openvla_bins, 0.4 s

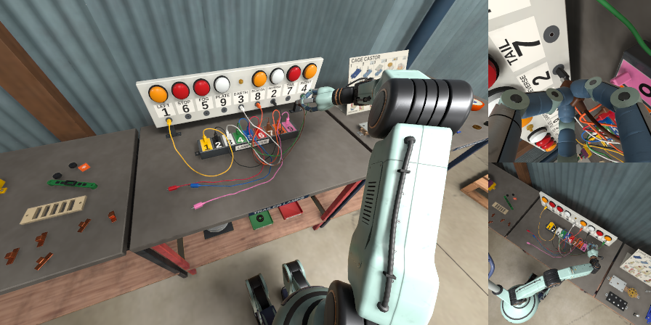R 250 -268 771, -64 -14 75, -27 96 -6, 3, tips 0 -4 141, 12 3 144, -12 3 144. Base. Head -18 50. Camera 567, 0 -65 -76

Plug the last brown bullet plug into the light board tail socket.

119 111 167 129 123 137 22 128 128 128 128 128 127 128 128 128 128 128 128 128 128
